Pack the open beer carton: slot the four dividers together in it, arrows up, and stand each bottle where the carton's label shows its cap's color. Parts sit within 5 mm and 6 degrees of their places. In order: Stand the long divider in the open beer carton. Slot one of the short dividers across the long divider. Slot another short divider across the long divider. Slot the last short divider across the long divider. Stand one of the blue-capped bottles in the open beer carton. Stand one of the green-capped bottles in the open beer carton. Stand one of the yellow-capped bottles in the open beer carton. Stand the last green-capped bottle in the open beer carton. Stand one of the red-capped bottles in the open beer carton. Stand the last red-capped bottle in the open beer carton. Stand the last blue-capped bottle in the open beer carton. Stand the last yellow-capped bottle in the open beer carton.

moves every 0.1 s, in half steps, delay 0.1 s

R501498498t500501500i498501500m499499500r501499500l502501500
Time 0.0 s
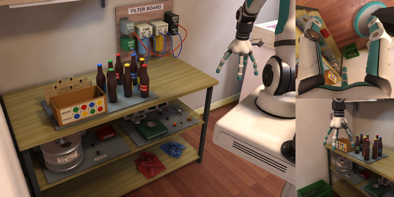C531 R604635543500600500432500426158t500410647i585472647m553573647r447573647l415472647e604505466

Rt500503500i495502501m497496501r503496501l505502501
Rt500524507i485505505m491487505r509487505l515505505
Rt500524506i485505504m491487504r509487504l515505504
Rt500524505i485505503m491487503r509487503l515505503
Rt500525502i485505502m491487502r509487502l515505502
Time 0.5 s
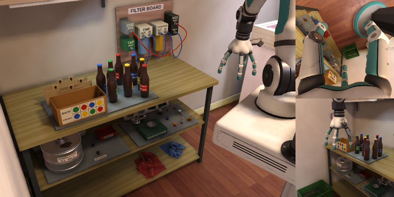C531 R604634543500600500432500426130t500432653i571477651m544561651r456561651l429477651e604505466

Rt500525501i486504502m491487502r509487502l514504502
Rt500524499i488504501m491487501r509487501l512504501
Rt500524496i492503500m491488500r509488500l508503500
Rt500521494i495502499m491488499r509488499l505502499
